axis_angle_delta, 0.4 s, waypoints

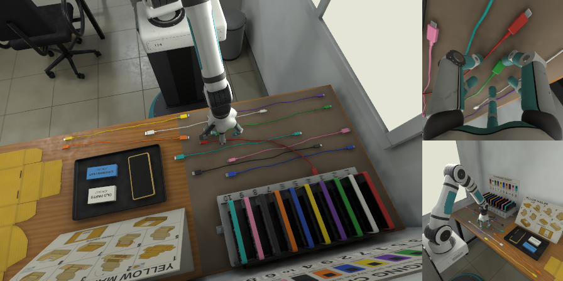R 496 134 842, 0 11 -99, -96 27 3, 66, tips 0 -41 147, 38 -12 145, 24 33 146, -24 33 147, -39 -13 146. Base. Camera 843 25 1599, -38 6 -92, 20 98 -2

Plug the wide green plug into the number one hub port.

position: -0.1 0.1 -0.5; rotation: -0.93 0.15 0.33 1.4; gripper: 4.9; thumb: 0.0 1.0 0.0; index: -0.3 0.0 0.1; middle: -0.5 -0.7 0.0; ring: 0.5 -0.7 0.0; little: 0.8 0.2 0.0
base: 0.0 0.0 0.0
